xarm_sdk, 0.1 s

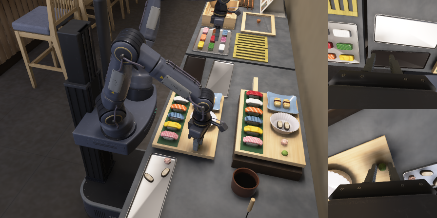R 432 -232 903, 0 0 -100, -27 -96 0, 30. L 413 460 1031, 0 0 -100, -1 -100 0, 37. Base. Camera 477 -1025 1753, -17 74 -65, 97 25 2
right.set_servo_cartesian([431.8, -232.0, 903.4, 180.0, 0.0, -15.4])
right.set_gripper_position(234)
left.set_servo_cartesian([412.5, 459.8, 1031.2, -180.0, -0.1, -0.3])
left.set_gripper_position(283)
base.move(0.0, 0.0, 0.0)

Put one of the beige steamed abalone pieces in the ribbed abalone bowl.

right.set_servo_cartesian([431.5, -232.5, 909.7, 179.9, 0.0, -14.9])
left.set_servo_cartesian([412.7, 459.9, 1031.0, -179.9, -0.1, -0.3])
